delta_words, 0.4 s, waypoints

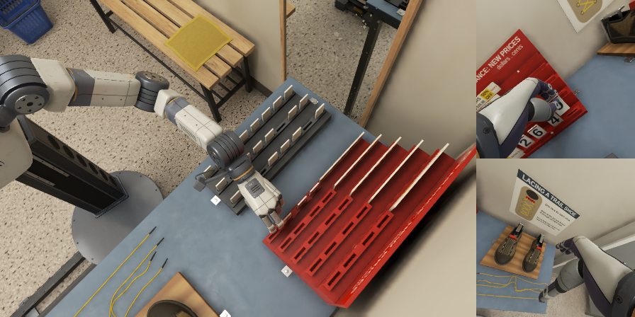R -479 484 -64, 0 100 0, 56 0 -83, 96, tips 15 -12 123, 21 106 124, 4 106 125, -13 107 122, -28 104 102. L -38 907 181, 25 91 -34, -54 42 73, 0, tips 20 -60 115, 22 -73 127, 2 -68 128, -9 -33 67, -20 -33 62. Base. Camera 990, -12 92 36, 99 13 0

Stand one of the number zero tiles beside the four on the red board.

R left 1 down 1 away 1 L left 2 down 14 near 12 tipaway 0t501496497i500503500m500503499r500500500l501499500 B500500500
